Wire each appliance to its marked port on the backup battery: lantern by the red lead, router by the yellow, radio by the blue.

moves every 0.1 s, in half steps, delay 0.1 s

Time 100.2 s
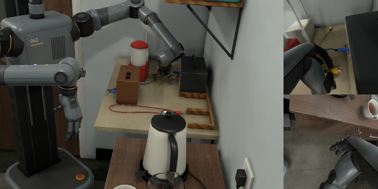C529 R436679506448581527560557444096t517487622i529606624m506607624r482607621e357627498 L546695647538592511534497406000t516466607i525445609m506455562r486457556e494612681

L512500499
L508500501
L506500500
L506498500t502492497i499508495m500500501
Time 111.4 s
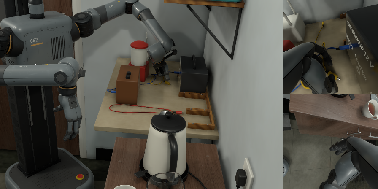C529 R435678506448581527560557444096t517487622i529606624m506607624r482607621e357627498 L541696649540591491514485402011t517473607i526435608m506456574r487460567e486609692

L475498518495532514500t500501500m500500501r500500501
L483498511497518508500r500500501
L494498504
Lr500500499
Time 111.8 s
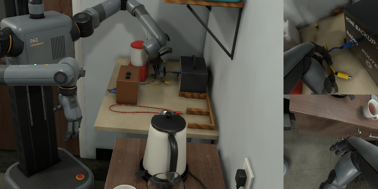C529 R435679506448581527560557444096t517487622i529606624m506607624r482607621e357627498 L536696652530594482496483402012t517473608i526434609m506456575r487460567e478607699

hold
hold
L504502500
L506506498
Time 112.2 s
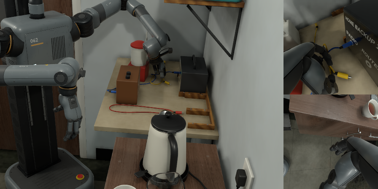C529 R436679506448581527560557444096t517487622i529606624m506607624r482607621e357627498 L536696652530594483497483402012t517473607i526434609m506456575r487460566e478607699

L506508496
L508508495
L508508497500498500500
L506508496
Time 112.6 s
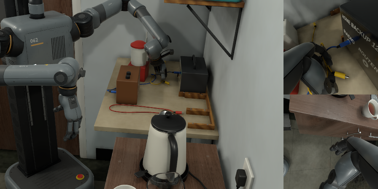C529 R436679506448581527560557444096t517487622i529606624m506607624r482607621e357627498 L538697651530594483497483402012t517473607i526434609m506456575r487460566e480607698

L506506496
L506506496
L506508496500498500500
L506510496
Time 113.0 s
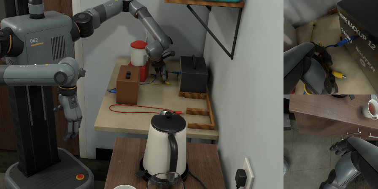C529 R436679506448581527560557444096t517487622i529606624m506607624r482607621e357627498 L540699650530594483498483401012t517473607i526434609m506456575r487460566e482608696

L504510498
L502510498
L502510500
L500512500
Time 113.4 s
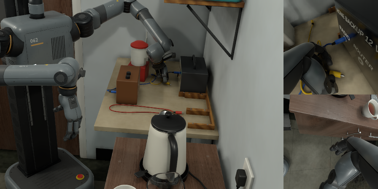C529 R436679506448581527560557444096t517487622i529606624m506607624r482607621e357627498 L540701650530594483498483401012t517473607i526434609m506456575r487460566e483609695

L500512500
L500512500
L500512500i500501500
L500510500
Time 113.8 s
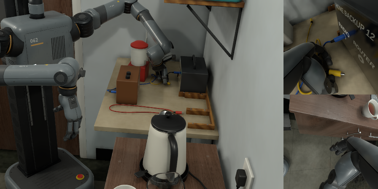C529 R436679506448581527560557444096t517487622i529606624m506607624r482607621e357627498 L541704650530594483498483401012t517473607i526434609m506456575r487460566e484609694

L500498500
hold
hold
hold
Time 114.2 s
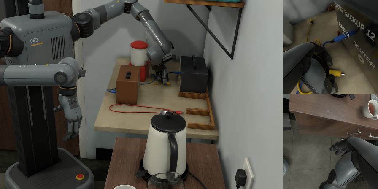C529 R436679506448581527560557444096t517487622i529606624m506607624r482607621e357627498 L541704650530594483498483401011t517473607i526435609m506456575r487460566e485609694

L498500500i500499500
hold
hold
hold
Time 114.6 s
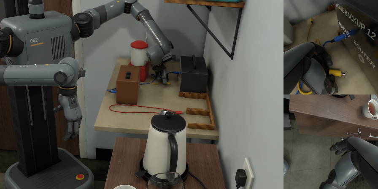C529 R436679506448581527560557444096t517487622i529606624m506607624r482607621e357627498 L540704650530594483498483401012t517473607i526434609m506456575r487460566e485609694

Li500501500
Lt500495500i500505500
L502500498
L504500496i500505500
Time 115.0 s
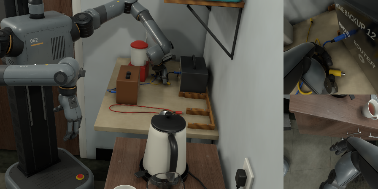C529 R436679506448581527560557444096t517487622i529606624m506607624r482607621e357627498 L540704650530594483498483401009t517471607i525437609m506456575r487460566e484609694

L504500496i500505500
Li500505500
Lt500499500i500505500
Lt500497500i500505500
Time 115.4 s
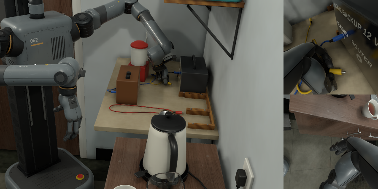C529 R436679506448581527560557444096t517487622i529606624m506607624r482607621e357627498 L541704649530594483498483401003t517469608i525443609m506456575r487460566e485610694

Lt501496499i500504498m500500499
Lt502488494i499511493m500500497r500500497
L500502500t503481490i499517488
Lt503480490i499518488m500500497r500500497
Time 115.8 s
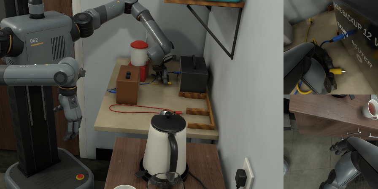C529 R436679506448581527560557444096t517487622i529606624m506607624r482607621e357627498 L541704649530594483498483401000t517467607i525445609m506456573r487460564e485610693

L500502500m500500497r500500497
L500502500t504481490m500500497r500500497
L500504500m500500497r500500497
Li499518487m500500497r500500497
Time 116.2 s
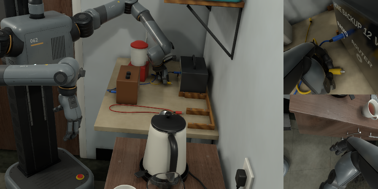C529 R435679506448581527560557444096t517487622i529606624m506607624r482607621e357627498 L541704649530594483498483401000t515466607i525445609m506456569r487460561e485610693

hold
Lm500500497r500499497
hold
Lm500500497
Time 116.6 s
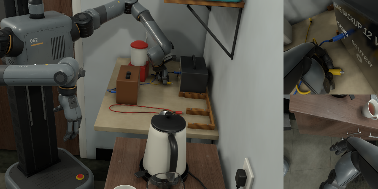C529 R435679506448581527560557444096t517487622i529606624m506607624r482607621e357627498 L541704649530594483498483401000t514466607i525446609m506456566r487459558e485610693

Lr500499499
hold
hold
hold
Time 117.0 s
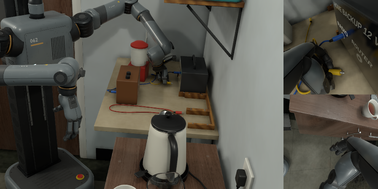C529 R435679506448581527560557444096t517487622i529606624m506607624r482607621e357627498 L541704649530594483498483401000t514466607i525446609m506456564r487458557e485610693

L500500500
hold
hold
hold
Lt504488494i499512492m500499499r500499500
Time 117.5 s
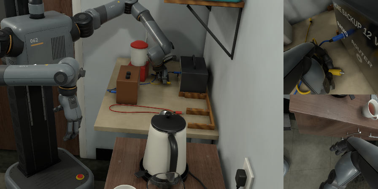C529 R436679506448581527560557444096t517487622i529606624m506607624r482607621e357627498 L541704649530594483498483401000t514465607i525446609m506456564r487458557e485610693

Lt501497499i500503499m500499500r500499500
Lt500501500i500499500m500501500r500501500
Lt500501500m500501501r500501500
Lt500502500i500498500
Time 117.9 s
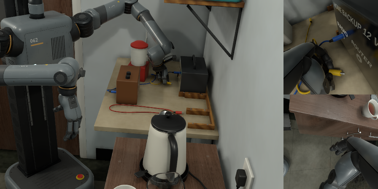C529 R435679506448581527560557444096t517487622i529606624m506607624r482607621e357627498 L541704649530594483498483401000t514467607i525445609m506456564r487458557e485610693

Lt500502500i500497500
Lt501506501i501491500m500500502r500500502
Lt503507501i501491500m500500506r500501505
Lt503504500i501491500m500501507r500501505
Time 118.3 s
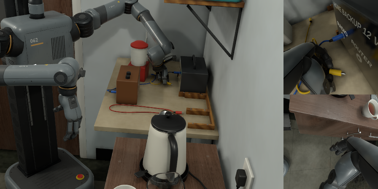C529 R436679506448581527560557444096t517487622i529606624m506607624r482607621e357627498 L541704649530594483498483401006t514471608i525440608m506456565r487458558e485610693

Lt502499500m500500506r500501506
Li500496501m500500505r500501505
Lr500500504
L502502500500498500500t501499500r500500503
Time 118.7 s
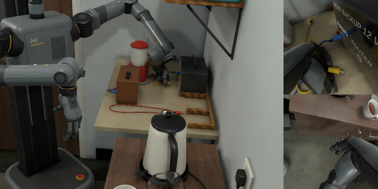C529 R436679506448581527560557444096t517487622i529606624m506607624r482607621e357627498 L541704649530594483498483401010t517472608i526434608m506457573r487460565e485610693

L502502498500496500500i500499501m500499501
L502504498500492500500
L502504496500490500500i500500502
L502504496500492500500
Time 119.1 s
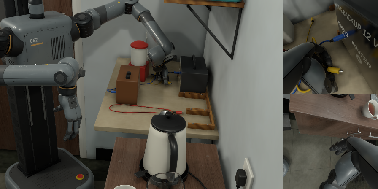C529 R435679506448581527560557444096t517487622i529606624m506607624r482607621e357627498 L541704649531594486504484401010t517471608i526434608m506456575r487460567e486610692

Li500501502
hold
Li500501501
Li500501501
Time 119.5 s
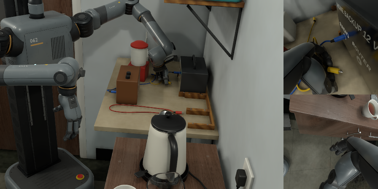C529 R435679506448581527561557444096t517487622i529606624m506607624r482607621e357627498 L542704649532594486506484401009t517471608i526435609m506456575r487460567e487610692

Li500502501
Lt500501500
Lt500496500i500506500
L502504496
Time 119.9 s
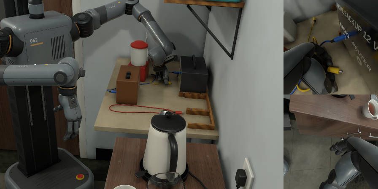C529 R435679506448581527561557444096t517487622i529606624m506607624r482607621e357627498 L542704649532594487506484401009t517471608i525436610m506456575r487460567e487610692

L500502496i500506500
Lt500501500i500501500
L500502498498500500500t501495497i500507496m500500499r500500499
Lt502487493i499514491m500500497r500500497
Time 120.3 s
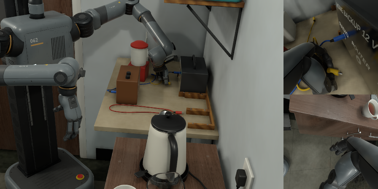C529 R436679506448581527560557444096t517487622i529606624m506607624r482607621e357627498 L542704649531594486505484401004t517469608i525441609m506456575r487460567e487610692

Lt503482491i499518489
Lt502485493i499514492m500500497r500500497
L500500500t502490496i499510495m500500497r500500497
Lt502493498i500507497m500500497r500500497
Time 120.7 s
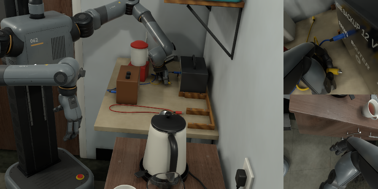C529 R436679506448581527560557444096t517487622i529606624m506607624r482607621e357627498 L542704649531594486505483402000t516466606i525444608m506456571r487460563e487610692

L500502500m500500497r500500497
Lt502492497i499508496m500500497r500500497
Lt502491496i499509495m500500497
L500504500t502489495i499511494m500500497r500499497
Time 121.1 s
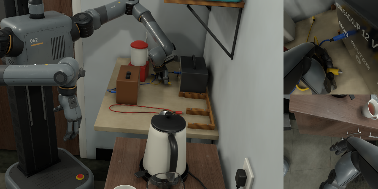C529 R435679506448581527560557444096t517487622i529606624m506607624r482607621e357627498 L542704649532594486505483402001t517467607i525444608m506456567r487460559e487610692

Lt502487494i499512493m500500497
Lt503485493i499514492
Lt504483492i499515491m500499498r500499499
Lt504482491i499517490
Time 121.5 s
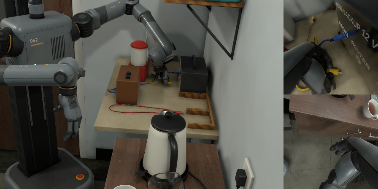C529 R435679506448581527560557444096t517487622i529606624m506607624r482607621e357627498 L542704649532594486505483402000t516467607i525445608m506456564r487459557e487610692

Lr500499499
L498502496500496500500t504481491i499517489
L495500490500492500500
L491500485500488500500
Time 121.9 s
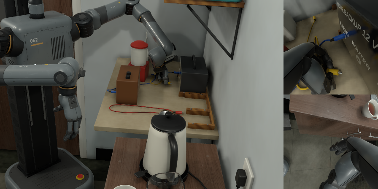C529 R436679506448581527560557444096t517487622i529606624m506607624r482607621e357627498 L541704648532594487508483402000t515466607i525445609m506455564r486458556e488611691

L489502485500486500500
L493502489500490500500
Lt505483492i499516490
Lt505481490i499517488
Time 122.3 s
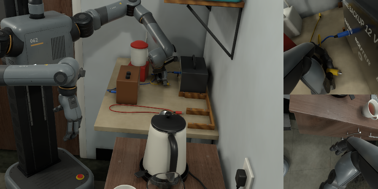C529 R436679506448581527560557444096t517487622i529606624m506607624r482607621e357627498 L540704646533594489515483403000t515466607i525445609m506455563r486458556e489611689

hold
hold
Lt505484492i499515490m500501501r500500501
Lt504493497i500505496m500501505r500501505
Lt503503500i501494499m500501507r500502508
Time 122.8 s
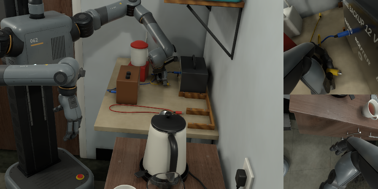C529 R436679506448581527560557444096t517487622i529606624m506607624r482607621e357627498 L540704646533594489515483403000t515466607i525445609m506455564r486458556e489611689

Lt502506500i501491500m500502508r500500507
Lt502506501i501491501m500500509r500500506
L500502500t501506501i501492501m500499507r500501504
Lt500502501i501493502m500499503r500501502
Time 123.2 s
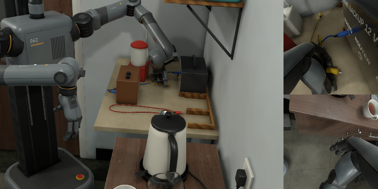C529 R436679506448581527560557444096t517487622i529606624m506607624r482607621e357627498 L540704646533594489515483403008t518471607i525438608m506457574r487459565e489611689

hold
Lt499499500m500500499
Li500496502
L500502504500506502500
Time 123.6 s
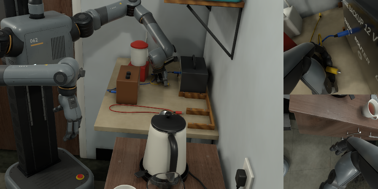C529 R435679506448581527560557444096t517487622i529606624m506607624r482607621e357627498 L540704645533594489515483403011t517473608i526435608m506456576r487460567e489611689

L500502506500520506500i500497503
L500502506502528506500
L500502506502530506500
L500504504502522506500
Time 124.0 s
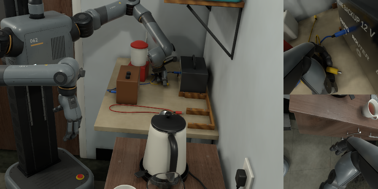C529 R435679506448581527560557444096t517487622i529606624m506607624r482607621e357627498 L539704646529595486504484401011t517472608i526434609m506456575r487460567e488611691

Li500498502
hold
Li500499502
hold
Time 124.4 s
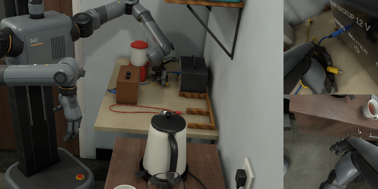C529 R435679506448581527560557444096t517487622i529606624m506607624r482607621e357627498 L539704646525596484495485401011t517472608i526434609m506456575r487460567e487610692

Li500499501
L500506502500502500500
L500506504500512500500
L502506506498524500500i500499501
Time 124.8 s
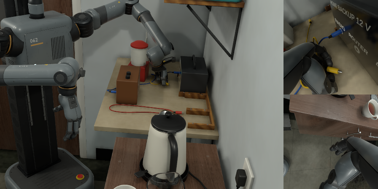C529 R435679506448581527560557444096t517487622i529606624m506607624r482607621e357627498 L539704646525596484494486401010t517472608i526435610m506456575r487460567e487610692

L501504508498530500500i500499501
L501504510500530500500
L502506506500520500500
hold
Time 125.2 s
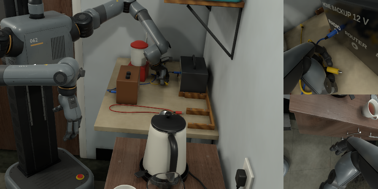C529 R435679506448581527560557444096t517487622i529606624m506607624r482607621e357627498 L539704647522595480475485404009t517472608i525436609m506456575r487460567e483609696

hold
L502502500
Li500497502
Li500497501
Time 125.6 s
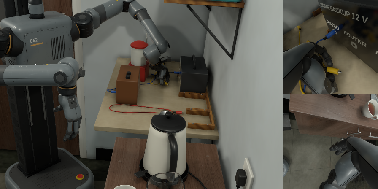C529 R435679506448581527560557444096t517487622i529606624m506607624r482607621e357627498 L539704648521595479472485405009t517472608i525436609m506456575r487460567e482608696

hold
Lt500501500i500496501
Lt500503500i500494501
Li500494501
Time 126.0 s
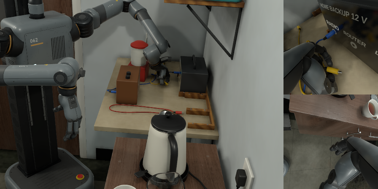C529 R435679506448581527560557444096t517487622i529606624m506607624r482607621e357627498 L539704647521595479472485405010t517472608i526435609m506456575r487460567e482608696

Li500494501
L500502502
L500502504500498500500
L498504506500494500500
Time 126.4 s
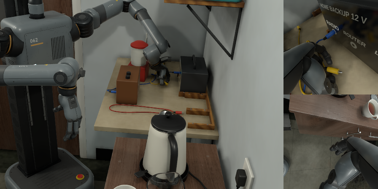C529 R435679506448581527560557444096t517487622i529606624m506607624r482607621e357627498 L539704647522595479472485405015t517475608i526431609m506456575r487460567e482608696

L496504506500490500500i500498501
L496504506500490502500i500499501
L498504504500494502500
L498504504i500500501
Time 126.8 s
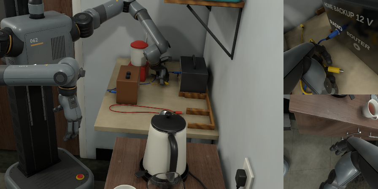C529 R435679506448581527560557444096t517487622i529606624m506607624r482607621e357627498 L538704648523595480478485404015t517475608i526431609m506456575r487460567e482608696

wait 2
Li500500501
Lt500496500i499505500
hold
Lt500496500i499505500
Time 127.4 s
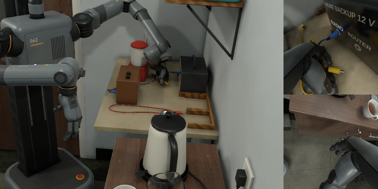C529 R436679506448581527560557444096t517487622i529606624m506607624r482607621e357627498 L538704649523595481478486403012t517473608i526434609m506456575r487460567e482608696

L498502500i499505500
Li499505500
Lt500498500i499505500
Lt500498500i499505500
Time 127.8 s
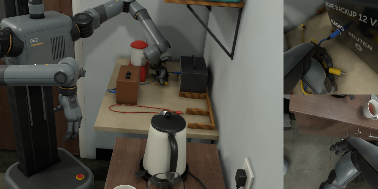C529 R436679506448581527560557444096t517487622i529606624m506607624r482607621e357627498 L538704649523595481478485403006t517470608i525440609m506456575r487460567e482608696

Lt500497499i499505500
Lt500500499i500501500
Lt501492496i499507496m500500498r500500499
Lt503484493i499514491m500500497r500500497
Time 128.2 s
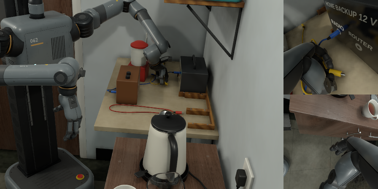C529 R436679506448581527560557444096t517487622i529606624m506607624r482607621e357627498 L538704649522595480478485404003t517469608i525443609m506456575r487460567e482608696

Lt503484493i499514491
L500502500t502489496i499510495m500500497r500500497
Lt502492497i499508496m500500497r500500497
L500502500m500500497
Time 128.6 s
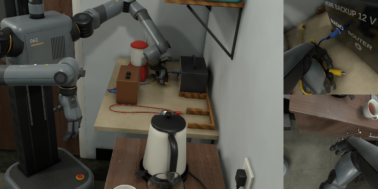C529 R436679506448581527560557444096t517487622i529606624m506607624r482607621e357627498 L538705649523595480478485404000t516467607i525445608m506456572r487459563e482609696

Lt503489495i499510494m500500497r500500497
Lt503487494i499512493m500500497r500500497
Lt504485493i499514492m500500497
Lt504483492i499515491m500500497r500499497
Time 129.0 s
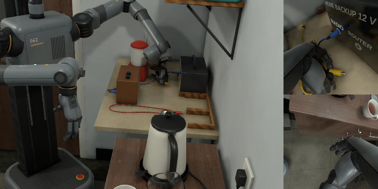C529 R435679506448581527560557444096t517487622i529606624m506607624r482607621e357627498 L538704649523595480478485404000t516467607i525445608m506456568r487459560e482609696

Lt505481491i499517489m500500497
Lm500500497
L500500500t505481490m500499498r500499499
L500496498486488495500
